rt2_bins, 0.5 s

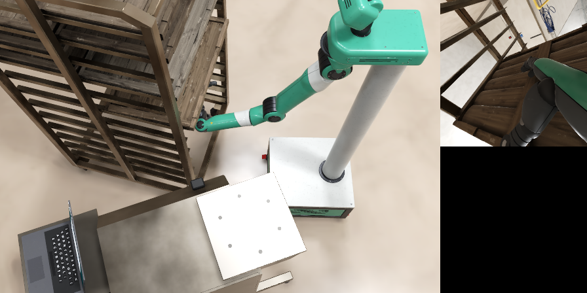R 660 -237 981, -33 -85 42, 94 -35 1, 119, tips 21 -44 130, 30 160 130, 2 160 132. Camera 434 1003 2758, 5 -43 -90, -100 -4 -4

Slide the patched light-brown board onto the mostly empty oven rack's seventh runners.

0 98 142 131 128 128 128 1 128 128 128 128 128 128 129 128 128
